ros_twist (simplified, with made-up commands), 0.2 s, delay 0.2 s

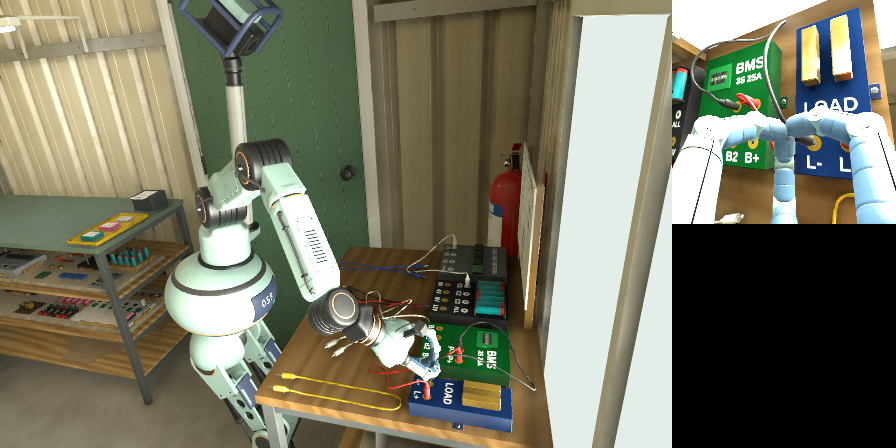R 618 -283 82, 70 34 -63, -33 -63 -71, 0, tips 0 -5 133, 11 5 133, -6 4 134. Base. Camera 714 -1020 711, -33 86 -39, 94 32 -9

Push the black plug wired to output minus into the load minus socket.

twist: {linear: {x: -0.005, y: -0.005, z: -0.011}, angular: {x: -0.32, y: 0.65, z: 0.00}}
gripper: {position: 0.000}
thumb: {thumb_x: 0.000, thumb_y: -0.009, thumb_z: 0.002}
index: {index_x: 0.010, index_y: 0.003, index_z: 0.007}
middle: {middle_x: -0.006, middle_y: 0.008, middle_z: 0.006}
cmd_vel: {linear: {x: 0.000, y: 0.000}, angular: {z: 0.00}}
